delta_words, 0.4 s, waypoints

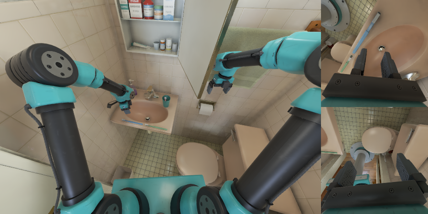R 354 431 521, 0 100 0, 100 0 4, 94. L -249 623 524, 7 100 -1, -19 2 98, 36. Camera 711, 0 75 67, 100 0 0

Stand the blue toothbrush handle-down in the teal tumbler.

R right 0 L left 20 down 62 near 33 tipaway 6 cw 25 tipright 5
